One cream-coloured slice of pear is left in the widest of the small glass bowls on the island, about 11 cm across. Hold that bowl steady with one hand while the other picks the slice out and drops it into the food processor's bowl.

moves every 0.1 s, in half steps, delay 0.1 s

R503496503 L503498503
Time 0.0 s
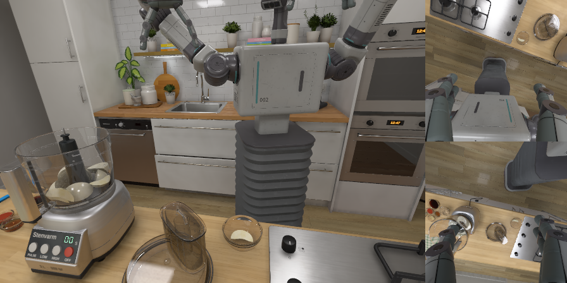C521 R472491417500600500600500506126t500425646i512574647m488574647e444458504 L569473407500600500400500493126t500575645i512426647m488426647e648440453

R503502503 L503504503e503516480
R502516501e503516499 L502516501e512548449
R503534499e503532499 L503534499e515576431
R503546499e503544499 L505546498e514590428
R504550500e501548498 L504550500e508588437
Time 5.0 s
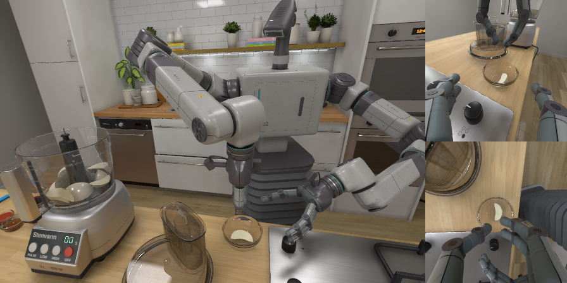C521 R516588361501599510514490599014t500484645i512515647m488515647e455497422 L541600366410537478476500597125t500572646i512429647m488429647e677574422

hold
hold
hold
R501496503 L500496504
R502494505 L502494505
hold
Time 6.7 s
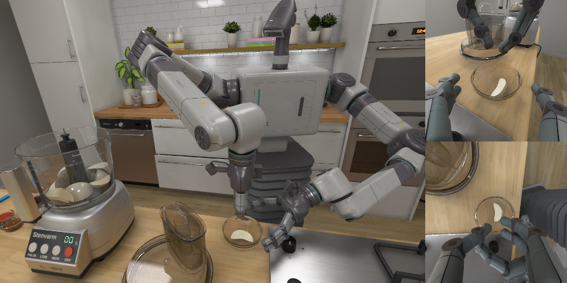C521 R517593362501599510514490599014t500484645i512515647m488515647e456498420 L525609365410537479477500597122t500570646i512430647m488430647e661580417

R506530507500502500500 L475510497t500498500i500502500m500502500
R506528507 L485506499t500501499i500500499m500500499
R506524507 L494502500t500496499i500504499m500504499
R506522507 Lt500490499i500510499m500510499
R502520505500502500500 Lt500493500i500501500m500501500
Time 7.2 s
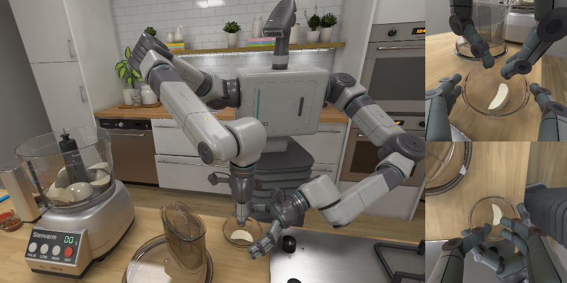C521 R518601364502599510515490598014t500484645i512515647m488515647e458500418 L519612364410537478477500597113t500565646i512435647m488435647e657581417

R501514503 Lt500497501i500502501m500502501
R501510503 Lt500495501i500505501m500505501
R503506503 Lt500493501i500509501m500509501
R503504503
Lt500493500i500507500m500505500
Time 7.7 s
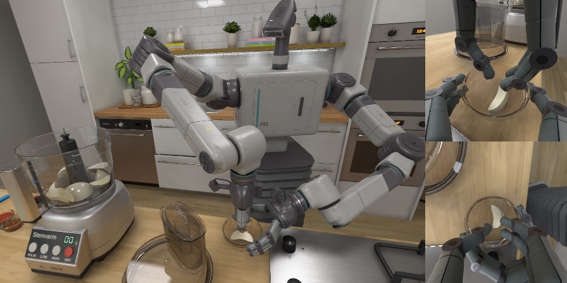C521 R518605364502599510516490598014t500484645i512515647m488515647e458501417 L519612364410537478476500597099t500558646i512440647m488443647e657581417

L501496503i500508501
Lt500493500i500510501m500503500
Lt500492500i500511501m500504500
R501498503
R501512503499498502500 Li500512501
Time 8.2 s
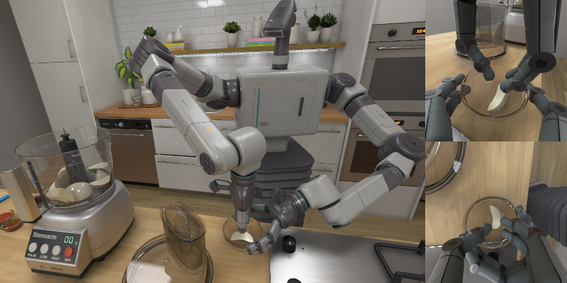C521 R518605364502599510516490598014t500484645i512515647m488515647e458501416 L519612364410537478476500597096t500557646i512440647m488446647e657581417

R500528504e503520486
R500532504500498500500
R501526503
R502518501 Li500510501m500502500
R502512501 Lt500492501
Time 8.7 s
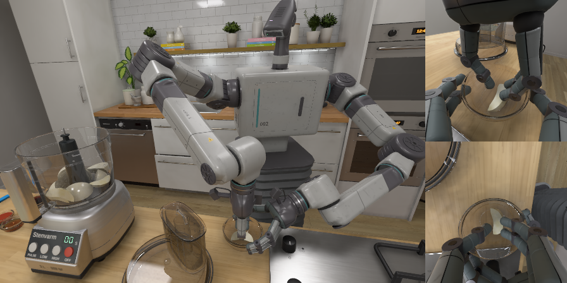C521 R518612364501599510515489598014t500484645i512515647m488515647e459505414 L519612364410537478476500597096t500557645i512441647m488447647e657581417

R501506498497500501500 Lt500493501i500509501
R500504494496500500500 Lm500502500
R500502489494500500500
R500500489 Lt500494501
R501500492496500500500
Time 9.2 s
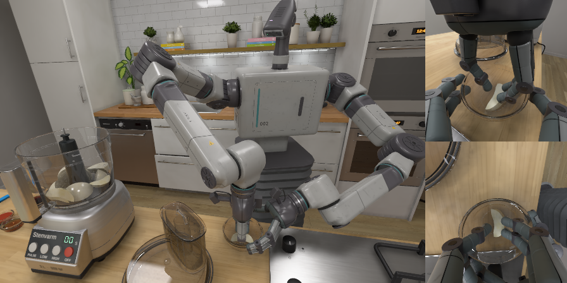C521 R518613363501600508515492599016t500484645i512518647m488517647e459505414 L519612364410537478476500597096t500557646i512440646m488446647e657581417

Rm500498499
R501502498i500496499 Lt500494500i500511501
Ri500495499m500496498 Lt500493500m500504500
hold
R501498498494500500500i500494499m500495498 Li500512501
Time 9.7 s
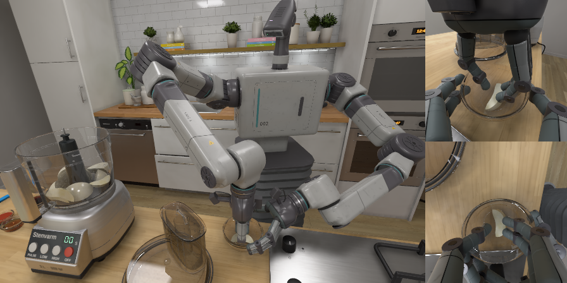C521 R517613362501600507515493599017t500484645i512518647m488518647e459505414 L519612364410537478476500597096t500556646i512440646m488446647e657581417

R501496498491500501500i500494499 Lt500494501i500511502
R501492498487500501500i500494499m500495498
R503490499484500503500i500493498e493498506 Lt500495501i500510502m500503501
R503490497484500503500i500495499m500495499e489502507 Li500511501
R503490499484500503500i500498500m500498500e492502505 Lt500493501i500511501
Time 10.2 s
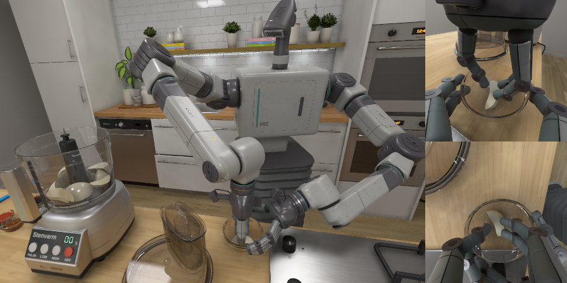C521 R518612361500600498514502599012t500484645i512513646m488514645e457504416 L519612364410537478476500597097t500557646i512440647m488446647e657581417

R501490498484500503500i500501500m500501501 Lt500492501i500512501m500504500
R502490501487500501500i500501500m500503501
R501492498489500502500
R501494498490500503500e496504500
R502496501493500502500 Li500511501e499496497
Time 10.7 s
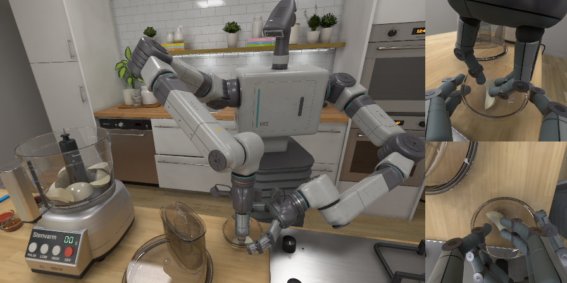C521 R517610360498599487514513598014t500484645i512515646m488515646e457502417 L519612364410537478476500597096t500557646i512440646m488447647e657581417

Ri500499500
hold
hold
R504496501499488502500 Lt500493500m500502500
R506496500498474506500
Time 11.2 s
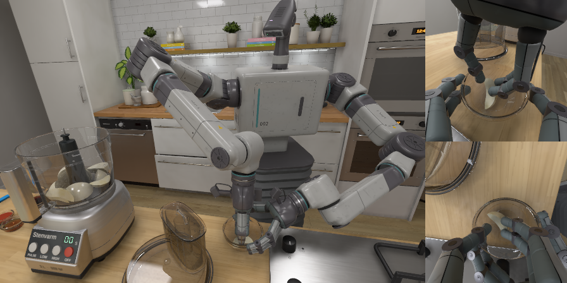C521 R517610360497599484513516598015t500484645i512516647m488515646e456502418 L519612364410537478476500597096t500557646i512440646m488447647e657580416

R508496501497468508500 Li500510501
R509494503497468508500i500498499 Li500509501
R509494503497468508500 Lt500495500
R508494503495466507500
R508494503495468507500 Lt500495501
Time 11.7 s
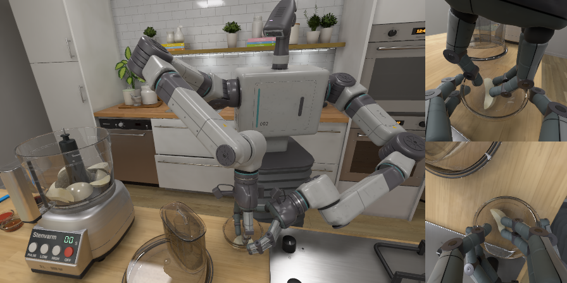C521 R519610360496598482487518598015t500484645i512516647m488515646e457501417 L519612364410537478476500597096t500557645i512440646m488446647e657580416

R508494503495468507500 Li500510501m500502500
R508496503495468507500i500497499 Lt500495501
R507496505496470505500
R505496504497480503500
Ri500498500
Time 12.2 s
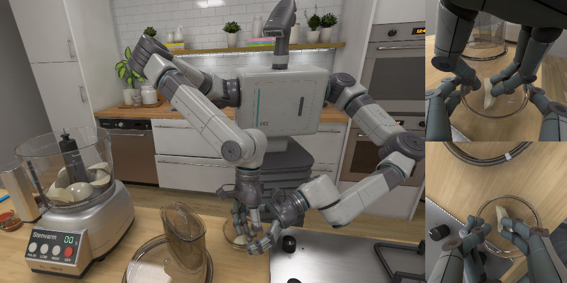C521 R520609360497597476457520588014t500484645i512515646m488515646e457500418 L519612364410537478476500597097t500557646i512440646m488446647e657580416

hold
hold
R503500503496488505500e493516495
R505500504492476510500e489522496
R502500505489472513500
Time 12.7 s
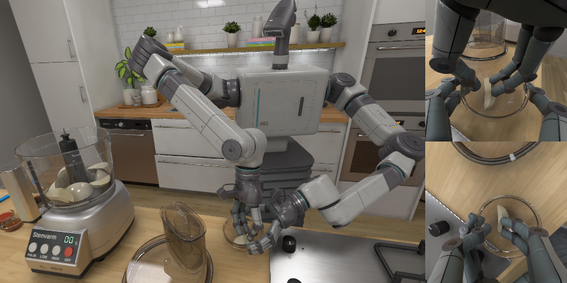C521 R520609360496597475453521586014t500484645i512515646m488515646e456501418 L519612364410537478476500597097t500557646i512440646m488446647e657580416

R503500503489472513500
R503500503487470512500
R502500505488470510500e494510500
R502502507488472510500i500500501e480524501
R500502506488472510500
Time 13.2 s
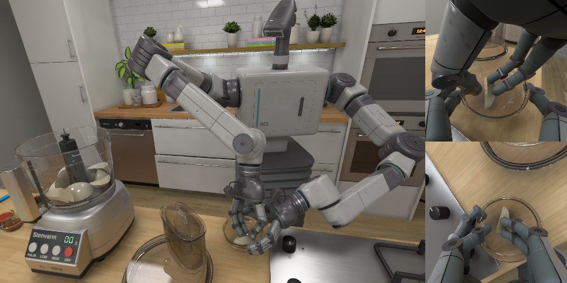C521 R521609361494593463428522566013t500484645i512514646m488515646e454503419 L519612364410537478476500597097t500557646i512440646m488446647e657580416

R500502506486472510500
R500502506486470508500i500502501
R500502506486470508500i500503501
R500502506485472507500
R498502506485472507500i500503501m500501501
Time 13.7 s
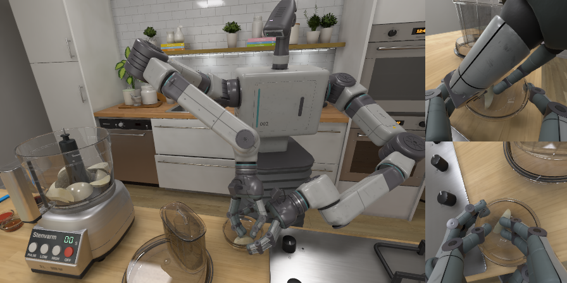C521 R521609362498587451412522542013t500484645i512514646m488515646e452502421 L519612364410537478476500597097t500557646i512440646m488446647e657580416

R497502508485470505500i500503501
R498502506485470505500
R496502505486472503500i500503501m500503501
R499502504489482502500m500504502
hold
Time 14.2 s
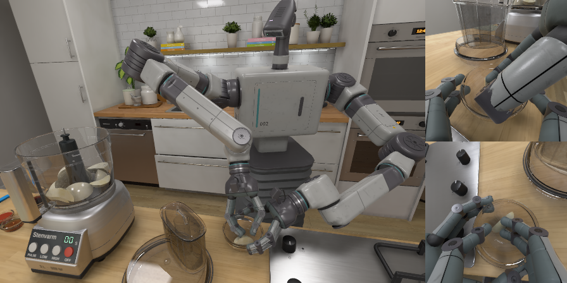C521 R520609363509580441404522515014t500484645i512516647m488513646e448503425 L519612364410537478476500597097t500557646i512440646m488446647e657580416

R500500500m500505502
Ri500501501
R500500500500504500500m500505502
R499500497499516502500i500500501
R500502496497530503500m500505502
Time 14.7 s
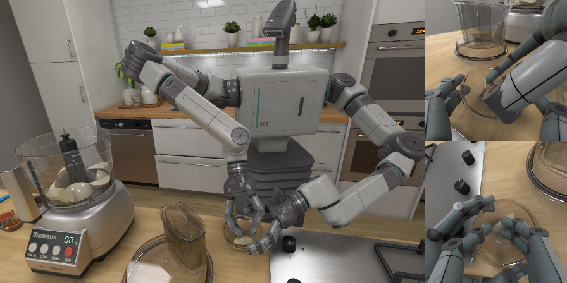C521 R520609363509579440404522515014t500484645i512517647m488514646e448503425 L519612364410537478476500597097t500557646i512440646m488446647e657581416

R500500494496536505500m500506502
R500500496496538505500
R498500495499534502500i500499499
R495500496501530496500
R495498496503526492500
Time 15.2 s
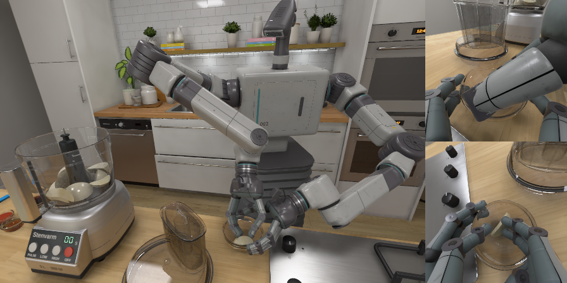C521 R520610362488579439412520544017t500484645i512517647m488520648e457504416 L519612364410537478476500597097t500557646i512439646m488446647e657580416

R496498499503524491500t500498500i500501499m500501500
R496498499503524491500
R496496499503524492500m500499499
R499498497507524492500i500501500
R499500497512522492500m500498499
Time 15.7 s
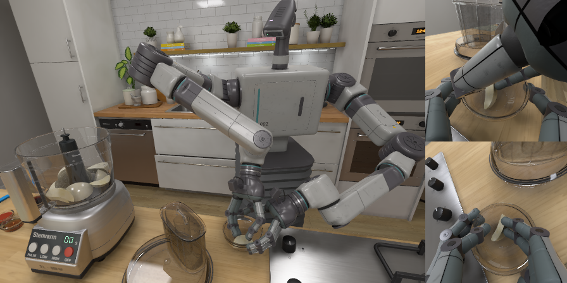C521 R518610361481581445424524561019t500482645i512517646m488520648e457505415 L519612364410537478476500597097t500557646i512440646m488446647e657580416

R499500497516522491500m500498499
R499502497516522491500m500497499
R498502499516522491500m500497499
R498502499516520491500m500497499 Lt500496500
R498502499516520491500m500497499
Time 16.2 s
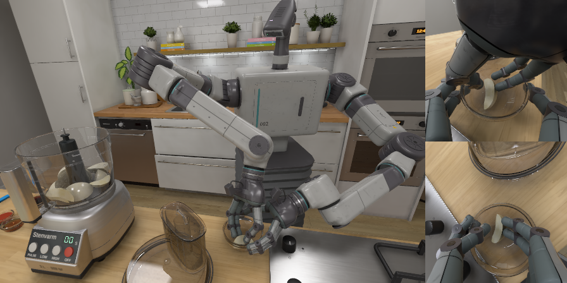C521 R517611360478590463442519579019t500482645i512517646m488519647e457508414 L519612364410537478476500597097t500557646i512440646m488446647e657580416

R498502499514520490500m500496499
R498500499515520488500e490522498 Li500509502m500501501
R496502499515518488500
R498502499509512493500
Rm500496500 Lt500494501i500512502m500504500
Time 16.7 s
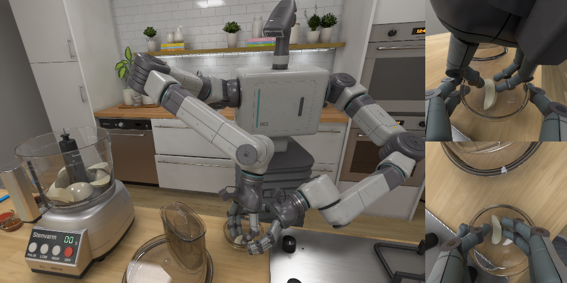C521 R516612360482596479458512590019t500482645i512517646m488518646e454512414 L520612364410537478476500597097t500557645i512439646m488445647e657580416

Lt500493501i500513501m500505500
hold
R502498501498500499500 Li500513501
R500496500498510493500 Lt500492501
R500496500497518484500m500495499 Lt500493501i500512502
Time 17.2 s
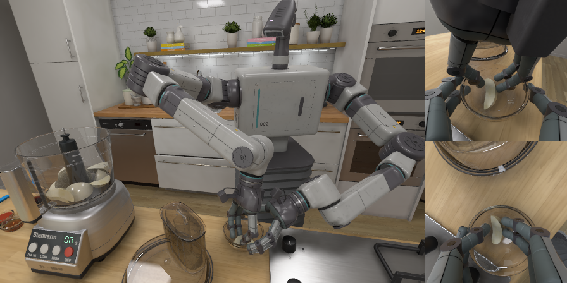C521 R516612360483596480460512591019t500482645i512517646m488518647e454513415 L520612364410537478476500597096t500557646i512440646m488446647e657580416

R498494499497524480500e479504516
R498494499495524479500e480496518 Li500511501m500502500
R500494500495524479500
R500496500495526479500m500494498e483498517
R500494500492526480500e487486519
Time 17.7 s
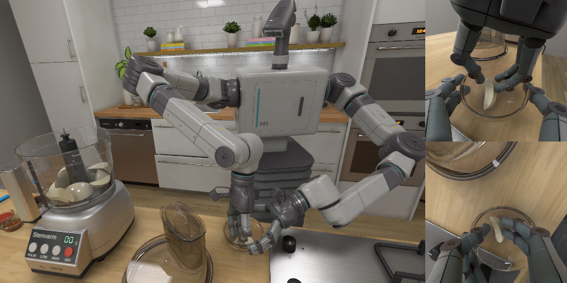C521 R515611360496598480483519597018t500482645i512517646m488518647e448513420 L520612364410537478476500597096t500556646i512439646m488446647e657580416

R502494501492526480500
R501496503491526479500 Lt500495501m500504501
R499494502490524481500
R500496500492512480500m500494498e474510524 Lt500495500i500514502m500505500
R503500499496498477500e479510522
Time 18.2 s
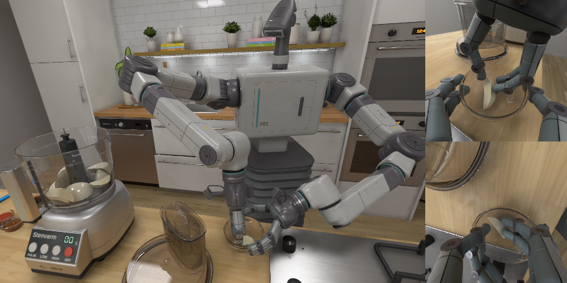C521 R515610360509596473508526596018t500482645i512517646m488518647e442513426 L520612364410537478476500597096t500556646i512439646m488445647e657580416

R503502499496490475500 Lt500494500i500515502m500506500
R503502499498490478500
R503500499498490476500e474528524 Li500513502m500505501
R504500500498490478500m500494499
R503500499497494486500
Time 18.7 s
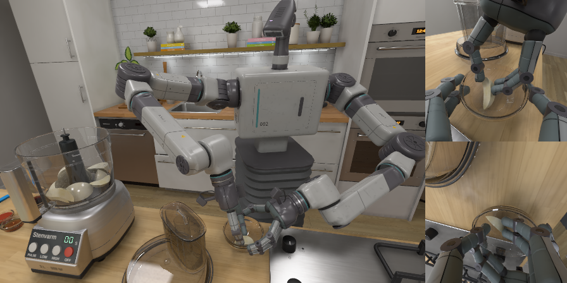C521 R516611359529592474507525596018t500482645i512517646m488517646e436518432 L519612363410537478476500597096t500556646i512439646m488445647e657580416

Li500515502
hold
Ri500500501
R502500501499498502500m500495499
R506500500499490508500
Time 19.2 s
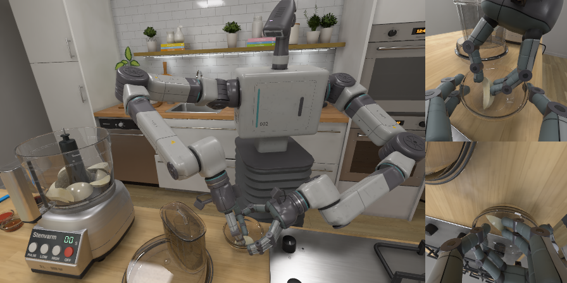C521 R516611359535590474506526596018t500482645i512517646m488517647e434520434 L519612364410537478476500597096t500555646i512439646m488445647e657580416

R510500502498480516500
R513498500496476522500i500501500
R514498503496474522500
R514498503496474522500
R514498503496476522500i500499500m500497499
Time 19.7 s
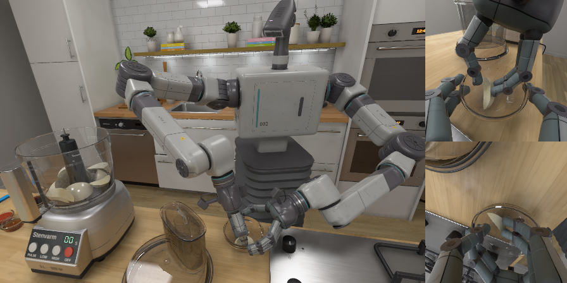C521 R518611359527594478487526596018t500482645i512518647m488516647e439516429 L520612363410537478476500597096t500556646i512439646m488446647e657580416

R511498504494478523500
R509500503492482523500m500498499
R509502505492484523500i500498500m500499499
R509502505492484523500
R509500505492482523500i500498499m500500499
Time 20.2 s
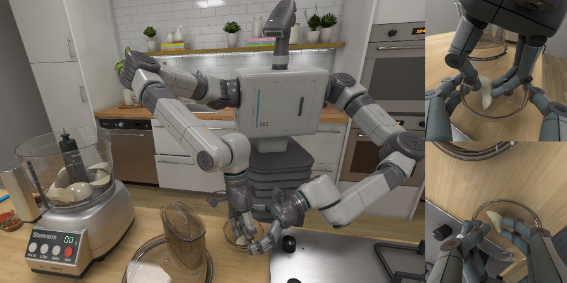C521 R519611360512597477465525590017t500482645i512518647m488515646e447509422 L520612364410537478476500597096t500556646i512440646m488446647e657580416

R509500505492484521500m500501500
R507500505494490515500
Rm500502501
Rm500502501
Ri500497499m500502501
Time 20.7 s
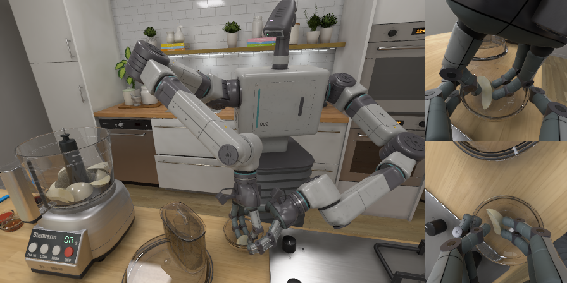C521 R520612360500596473453524585018t500482645i512518647m488515646e454504419 L520612364410537478476500597096t500556646i512440646m488446647e657580416

R501498503499500497500i500497500
R504498501501510492500i500496500
R502496501501520485500
R503494499501524481500
R503494499501526479500i500496499
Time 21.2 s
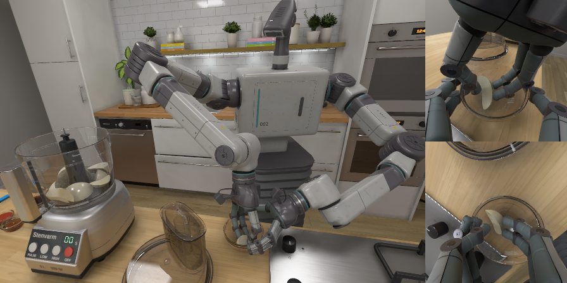C521 R520612360504596474460526588019t500482645i512518647m488517646e452505420 L520612364410537478476500597096t500556646i512440646m488446647e657580416

R504496500499528478500i500496499
R504496500499526480500
R504496500499516487500i500496499
hold
R506498502
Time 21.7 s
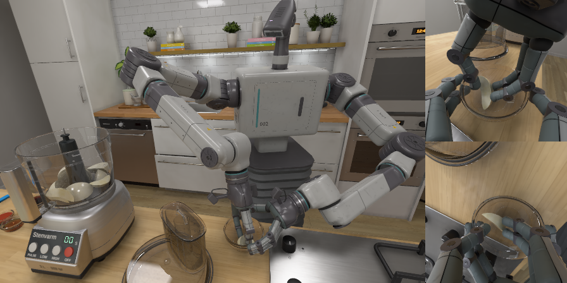C521 R520611359513595472484529594019t500482645i512518647m488518647e446508423 L520612364410537478476500597096t500556646i512440646m488446647e657580416

Ri500496499
R506498502498498499500m500498500
R508498503497488503500m500499500
R509496503495476507500
R511496504493470508500
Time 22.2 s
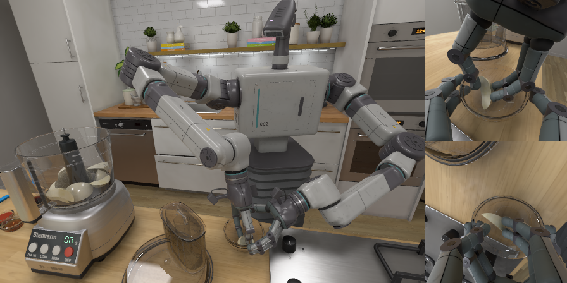C521 R520611360513595472479530593018t500482645i512517646m488517647e447508423 L520612364410537478476500597096t500556646i512440646m488446647e657580416

R511496504493470508500
R509496505489468507500
R509496505487468506500
R509494505484468503500i500495499
R508492507482468498500e476516519
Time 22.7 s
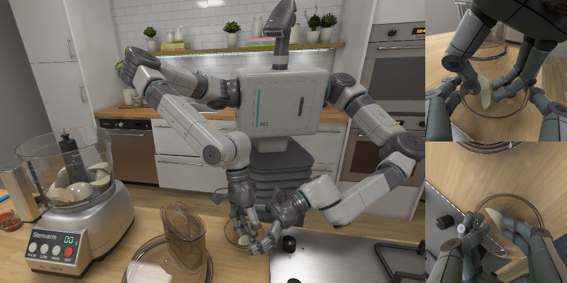C521 R521610360515594469453535581019t500482645i512519647m488517647e445507425 L520612364410537478476500597096t500556646i512440646m488446647e658580416

R508492507481466495500i500494499e470524523
R505494508481466495500e469526525
R506494507479466492500
R506492507481470493500i500493498
R507494505487480495500
